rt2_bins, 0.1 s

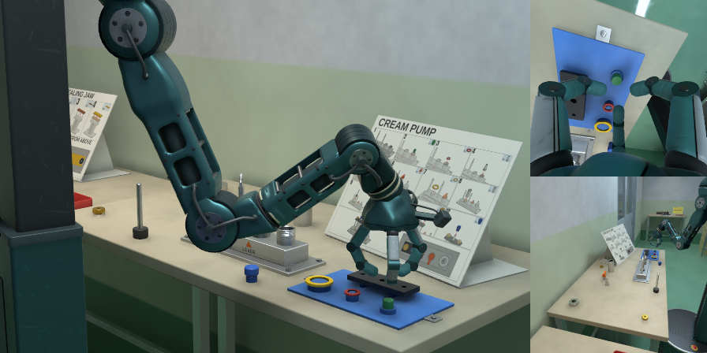R 424 -229 917, 0 0 -100, -100 4 0, 37, tips 0 -28 137, 23 13 137, -23 13 137. Base. Camera -451 -1281 1397, 50 84 -22, 86 -51 0

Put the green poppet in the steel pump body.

0 129 128 124 128 128 128 189 128 128 128 128 128 128 128 128 128 128 128 128
